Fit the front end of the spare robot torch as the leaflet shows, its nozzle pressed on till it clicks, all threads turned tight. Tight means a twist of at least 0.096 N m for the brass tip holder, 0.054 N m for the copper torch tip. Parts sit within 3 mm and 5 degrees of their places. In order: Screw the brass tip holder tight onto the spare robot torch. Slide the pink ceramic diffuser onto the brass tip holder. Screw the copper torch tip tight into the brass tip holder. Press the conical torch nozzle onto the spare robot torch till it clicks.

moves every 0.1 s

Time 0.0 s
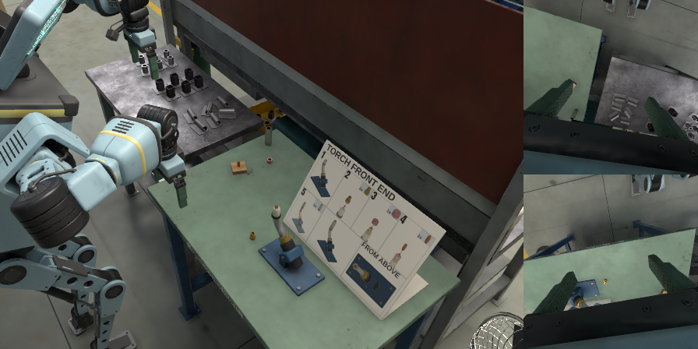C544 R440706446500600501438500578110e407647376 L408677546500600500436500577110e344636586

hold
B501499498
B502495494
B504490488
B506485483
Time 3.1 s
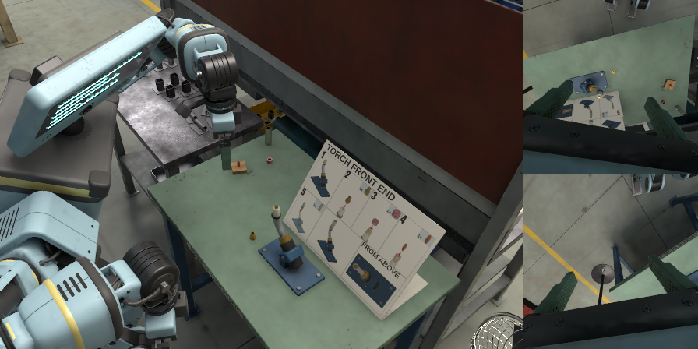C544 R454707350500600500482500598110e392647305 L474678453500600500481500598110e436636519

L502510501500499499460
L505522503500498497460
L507533505501497496460
L508539505501496495460
L509544506501496494468e505512508
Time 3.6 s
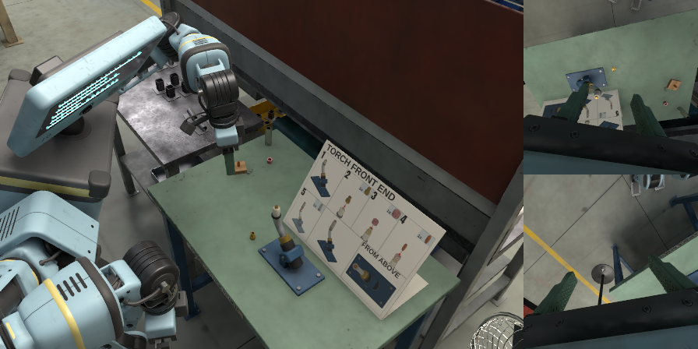C544 R454706350500600500482500598110e392647305 L477691455506600501477500597057e438640522

L509547507502496493500e505512507
L508548507502496494500e506514506
L508549507501496494500e507516505
L509549508501496494500e507516503
L509548508502495494500
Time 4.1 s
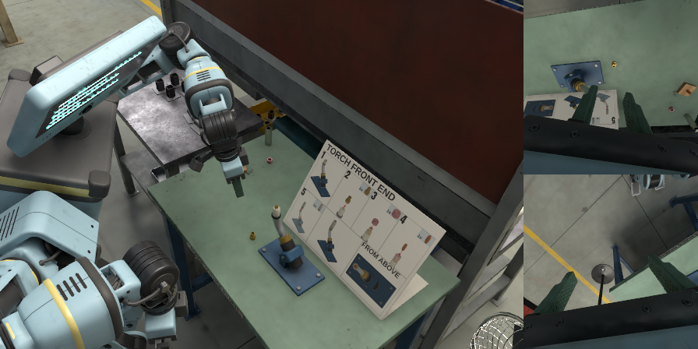C544 R454707350500600500482500598110e392647305 L482717459517598506469500595040e442648525

L509548507502495494500
L509548507502496494500
L510548507502496494500
L510547507502496494500
L510544506502496494500
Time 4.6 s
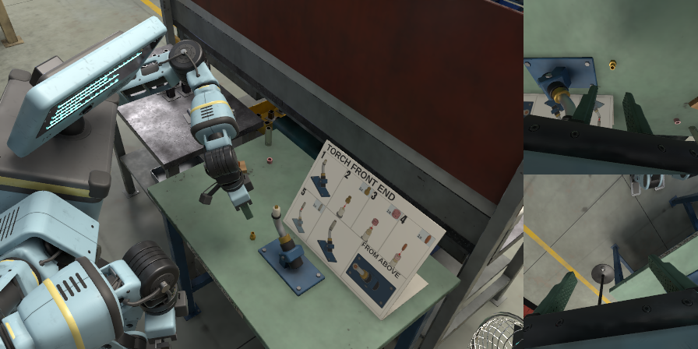C544 R454706350500600500482500598110e392647305 L487744463527596512461500592040e447660522

L509539505502496494500e507519488
L507531504502497495500e505514489
L505525503501498497500
L503518502501499498500
L501511500
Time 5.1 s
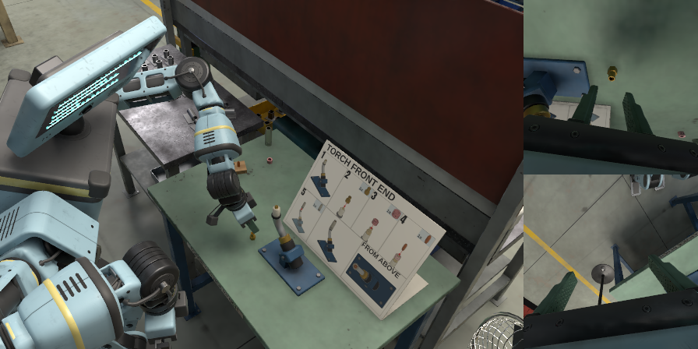C544 R454707350500600500482500598110e392647305 L490760465534593516456500590040e450669518

L500504500
L500501500
hold
hold
L500506500500507500500
L501513500500514500500
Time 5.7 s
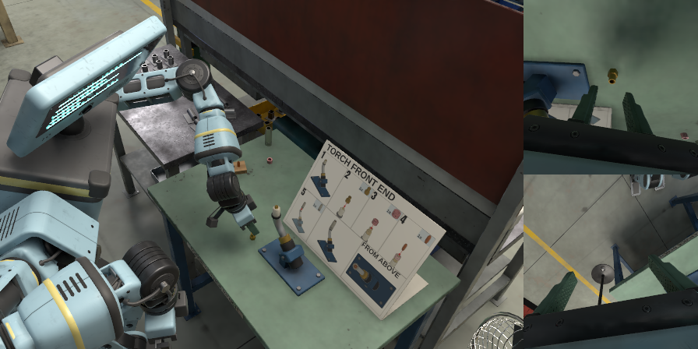C544 R454706350500600500482500598110e392647305 L491762465534593516458500591040e450670518

L501517500500517500500
L501518499500516500500
L500517499500510500500
L500515500
L500510500
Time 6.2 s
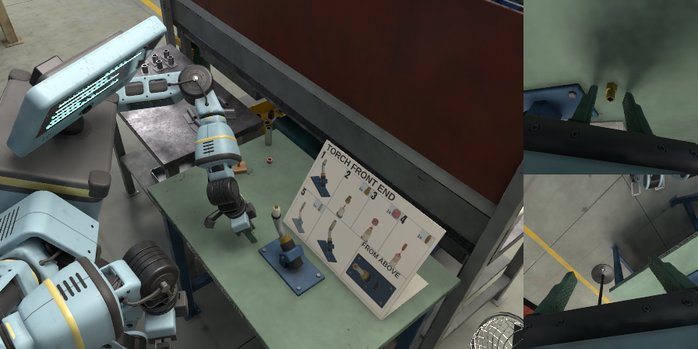C544 R454706350500600500482500598110e392647305 L491772465537593507481500598040e450675520

L500506500
hold
hold
L500500500500500500460
hold
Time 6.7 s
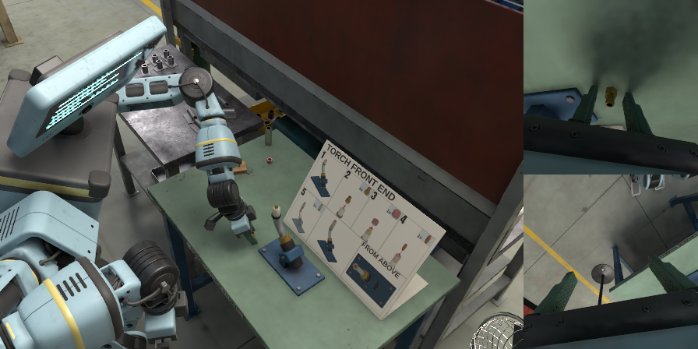C544 R454706350500600500482500598110e392647305 L491773465537593507481500598032e450677519

hold
hold
hold
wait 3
L500494500
L499488500500499500500
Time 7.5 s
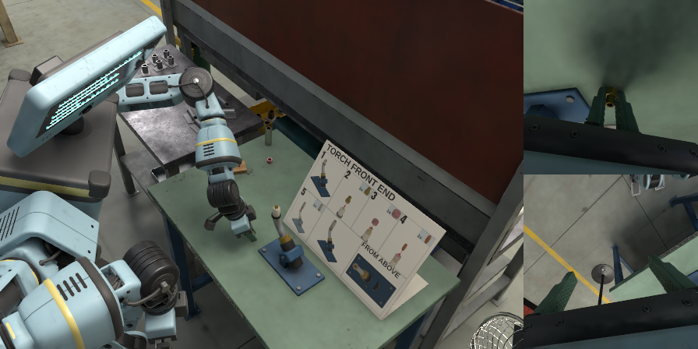C544 R454707350500600500482500598110e392647305 L491773465537593507481500598015e450676520

L494487500500492500500
L487488500500483500500
L484487500500473500500e501492489
L484486500500466500500e501492486
L483485500500463501500
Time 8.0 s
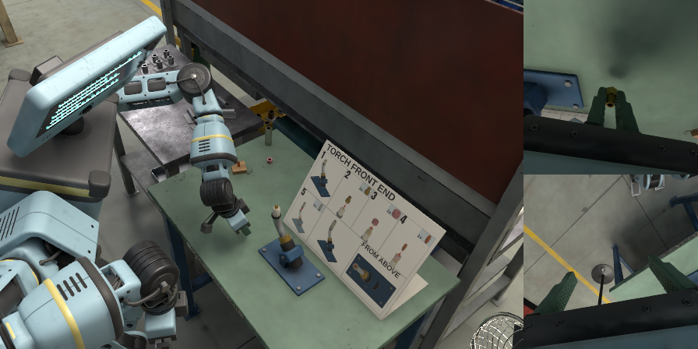C544 R454706350500600500482500598110e392647305 L486766465533593518452501587015e450672516

L483484500500462501500
L484484500501462500500
L486482499501462500500
L488480498500462500500
L489480498500463500500
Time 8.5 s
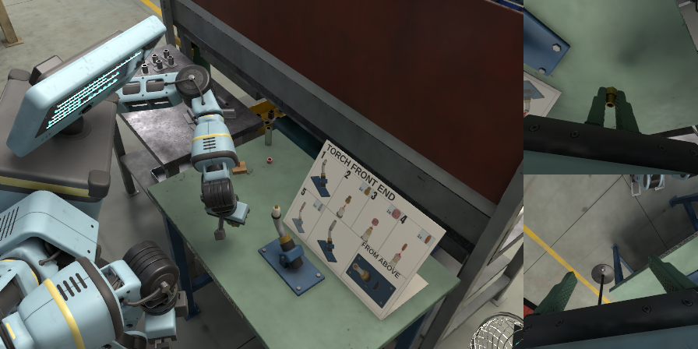C544 R454707350500600500482500598110e392647305 L476755464510593536404500527015e451670511

L491480498500463500500e499492496
L493479498500462500500
L495478497500462500500
L498478496500462500500
L500479496500462500500
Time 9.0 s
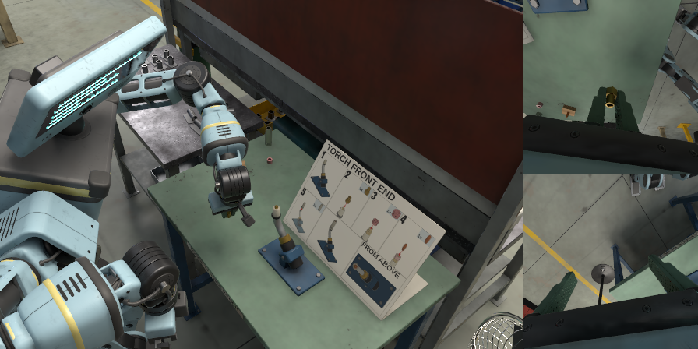C544 R454706350500600500482500598110e392647305 L473745463486593535407500463015e450667510

L502479496500463500500
L504479496500463500500
L506480496500462500500
L507481496500462500500
L509481495500463500500e497492508
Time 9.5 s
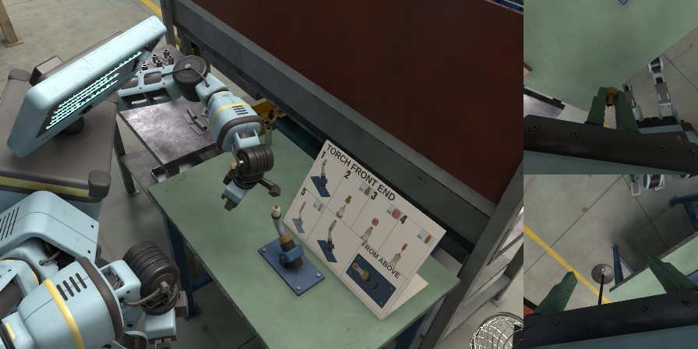C544 R454706350500600500482500598110e392647305 L475733461467593517455500411015e450665513

L511482495500463500500e497492508
L513483495500462500500e497491508
L515484495499462500500
L516485496499463500500
L518485496500463500500
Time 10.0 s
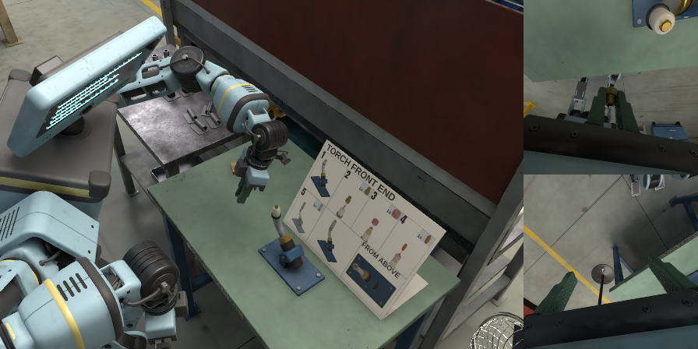C544 R454707350500600500482500598110e392647305 L482723458465593488531499405015e448660518

L519486496500462500500
L520487497500462500500
L521489497500462500500
L522491497500462500500
L523492497500462500500
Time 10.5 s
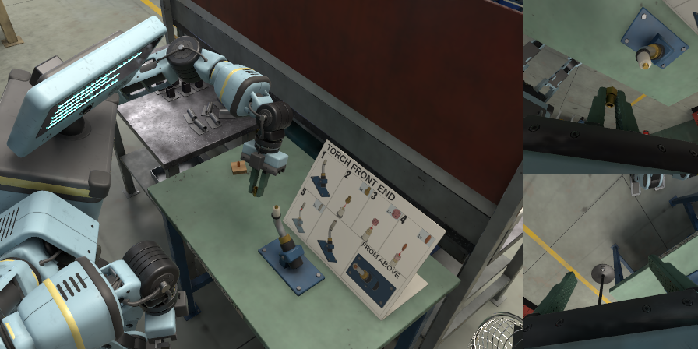C544 R454706350500600500482500598110e392647305 L494716456481593468586500449015e445655523

L524496498500463500500
L525500499499463500500
L521505499499462500500e496487498
L516509500500463500500e495483494
L510511500500470500500
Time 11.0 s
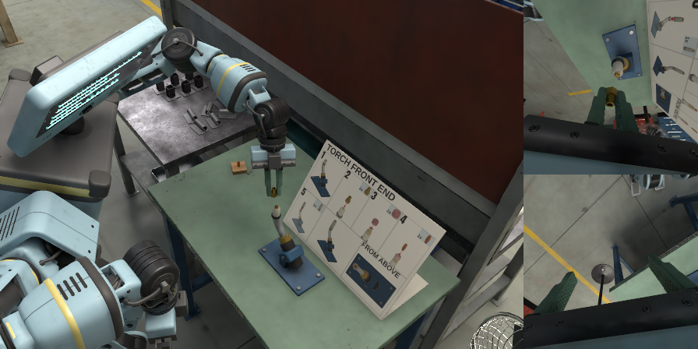C544 R455706350500600500482500598110e392647305 L505717456504593462599500511015e443649522

L504511501500479500500
L501507501500489500500
L500505501
hold
L500501500500500500500
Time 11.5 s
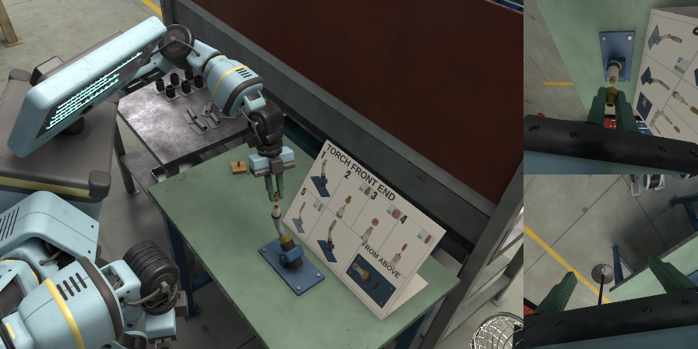C544 R454706350500600500482500598110e392647305 L507721456514593465593500537015e442646521

hold
hold
L500501499
L500503498
L501505498
L501505498
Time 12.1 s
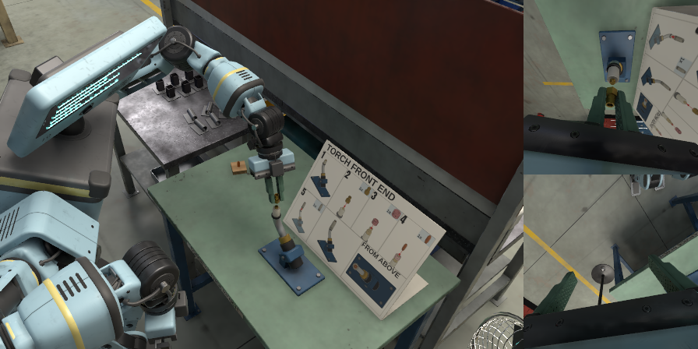C544 R454706350500600500482500598110e392647305 L507722455514593465593500537015e442647521

L500505499
L500506499
L500506500
L500505500
L500505500
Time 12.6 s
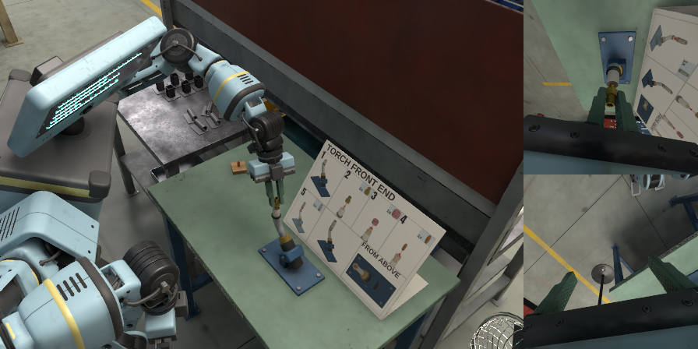C544 R454706350500600500482500598110e392647305 L507726455514593465593500537015e443648520

L500506500
L500506500
L500504500
hold
hold
L499502500500502500500
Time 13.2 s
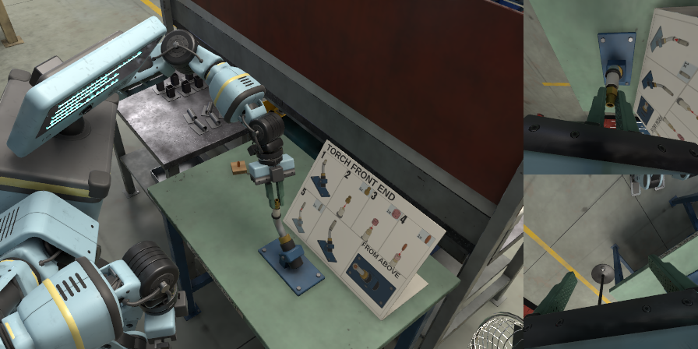C544 R454706350500600500482500598110e392647305 L507727455514593465593500537015e444649520

L499502499500513500500
L499501499500526500500
L499501499500532500500
L500501499500532500500
L500501499500532499500
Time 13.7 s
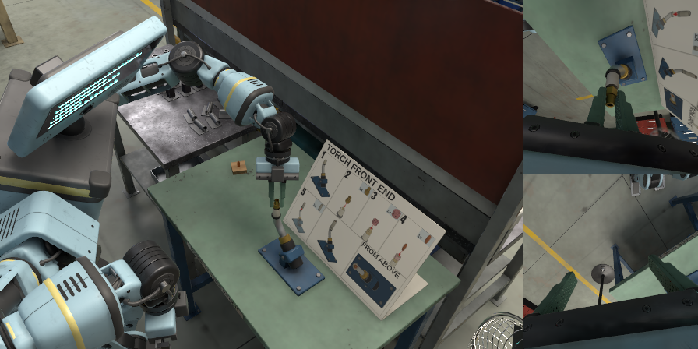C544 R454706350500600500482500598110e392647305 L507727455497593462600500494015e447659520

L500501499500533499500
L500501499500533499500
L501501499500532499500
L501501499500532499500
L501501499500530499500
